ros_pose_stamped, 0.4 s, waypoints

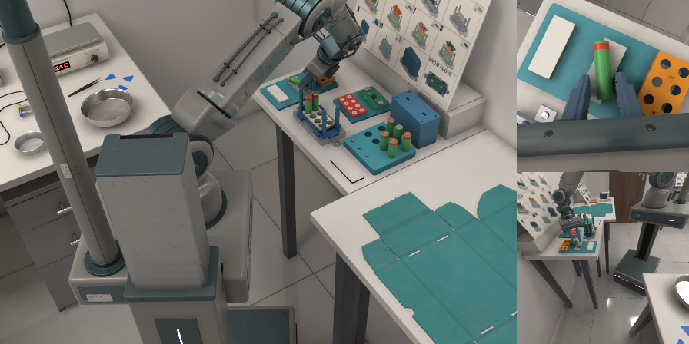R 594 -263 833, 27 47 -84, 87 -49 0, 28. Base. Camera -835 -232 1899, 71 6 -70, 2 -100 -6
pose: {position: {x: 0.5945, y: -0.2632, z: 0.8331}, orientation: {x: -0.829, y: -0.483, z: -0.245, w: 0.142}}
gripper: {position: 0.0277}
base: {forward: 0.0000, left: 0.0000, turn_left: 0.000}

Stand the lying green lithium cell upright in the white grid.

pose: {position: {x: 0.6017, y: -0.2497, z: 0.8365}, orientation: {x: -0.863, y: -0.502, z: -0.052, w: 0.030}}
